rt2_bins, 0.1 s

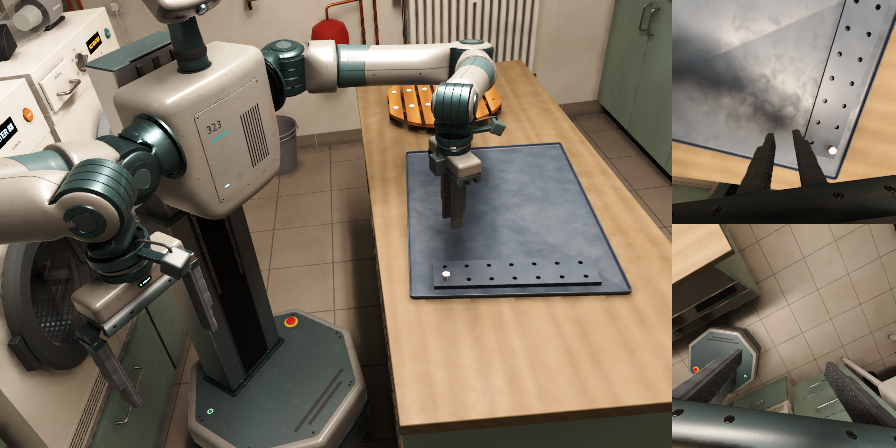R 403 -452 243, 0 0 -100, 0 -100 0, 128. L 530 163 95, -1 0 -100, 79 -62 -1, 28. Base. Camera 901 -672 791, -51 62 -60, 82 56 -12

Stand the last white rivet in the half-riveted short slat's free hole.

0 128 128 128 128 128 128 0 133 111 124 128 128 128 200 128 128 128
